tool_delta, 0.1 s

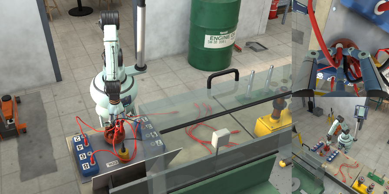R -197 1158 1292, 0 100 0, 30 0 -96, 14, tips 0 -19 144, 12 6 144, -10 5 142. Base. Camera 1280, -2 60 80, 100 3 0

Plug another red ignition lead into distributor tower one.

R500500499500500500502t500500500i500501500m498502501 B500500500
